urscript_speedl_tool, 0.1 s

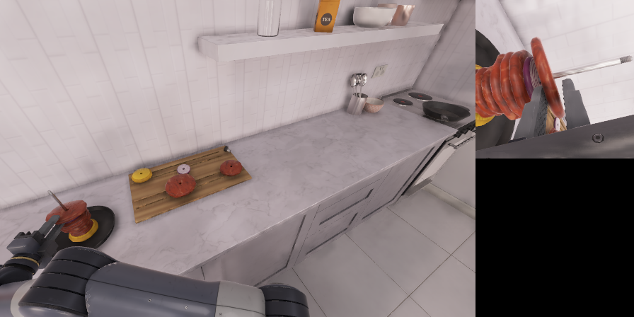R -574 555 357, -12 10 99, -2 -100 9, 20. Base. Camera 701, 0 63 77, 100 0 0

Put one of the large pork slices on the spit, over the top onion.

speedl(in_tool([0.003, -0.010, -0.115, 0.00, 0.00, 0.00]), a=5)
rq_move(208)
set_base([0.000, 0.000, 0.00])
